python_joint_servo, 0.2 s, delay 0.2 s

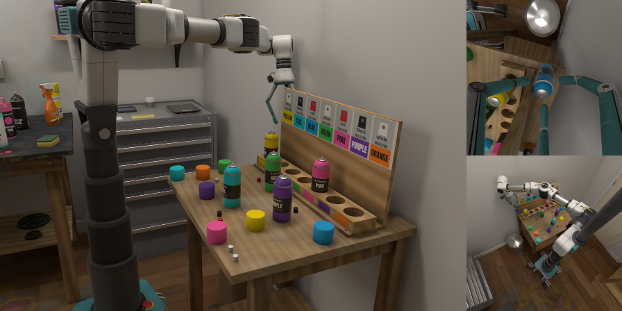R joints 87 1 -98 45 88 -93 72, 710 -63 1011, -8 -20 -98, 89 -46 2, 59, tips 0 -36 200, 31 18 200, -31 18 200. Torso joints 481. Base. Camera -273 -1121 1364, 54 78 -33, 82 -57 1
arm.servo_j([1.512, 0.024, -1.715, 0.791, 1.537, -1.616, 1.249])
arm.gripper.move(0.059)
arm.move_thumb(0.000, -0.036, 0.200)
arm.move_index(0.031, 0.018, 0.200)
arm.move_middle(-0.031, 0.018, 0.200)
torso.move(0.481)
base.move(0.000, 0.000, 0.000)

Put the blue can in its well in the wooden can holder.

arm.servo_j([1.510, 0.110, -1.717, 0.897, 1.530, -1.606, 1.271])
arm.gripper.move(0.060)
arm.move_index(0.032, 0.018, 0.200)
arm.move_middle(-0.032, 0.018, 0.200)
